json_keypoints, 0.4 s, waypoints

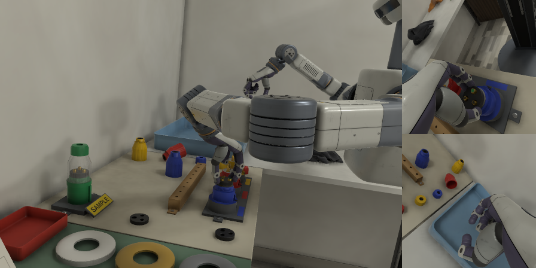R 417 -435 1034, 1 0 -100, 97 26 1, 10, tips 17 29 106, 18 65 108, 7 44 74, -10 40 66, -21 40 59. L 451 95 875, 0 -2 -100, 68 74 -2, 38, tips 15 -20 124, 24 -73 126, 6 -74 125, -10 -42 56, -22 -42 51. Camera 374 938 1171, 17 -96 -21, -98 -20 9
{"right": {"points": [416.6, -435.1, 1153.9, 402.6, -438.8, 1033.9, 431.9, -430.9, 1034.0], "thumb": [17.5, 28.9, 106.4], "index": [17.8, 64.7, 107.7], "middle": [6.5, 43.8, 74.0], "ring": [-9.8, 40.0, 65.8], "little": [-21.1, 39.5, 59.0]}, "left": {"points": [451.9, 97.3, 995.2, 471.1, 116.6, 874.8, 431.7, 73.7, 875.7], "thumb": [15.3, -20.0, 124.2], "index": [23.9, -72.8, 125.5], "middle": [6.3, -73.6, 125.1], "ring": [-10.3, -42.4, 56.1], "little": [-21.8, -41.5, 51.1]}}

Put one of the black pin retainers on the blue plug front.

{"right": {"thumb": [17.6, 29.4, 106.0], "index": [17.8, 65.0, 107.3], "middle": [6.5, 43.8, 73.3], "ring": [-9.9, 40.4, 65.9], "little": [-21.8, 39.6, 58.6]}, "left": {"points": [451.8, 97.2, 991.4, 473.4, 118.9, 870.9, 429.3, 71.1, 872.0], "thumb": [15.2, -15.1, 124.3], "index": [23.8, -77.1, 125.6], "middle": [6.3, -78.0, 125.3], "ring": [-10.6, -42.6, 55.9], "little": [-21.1, -40.7, 51.9]}}
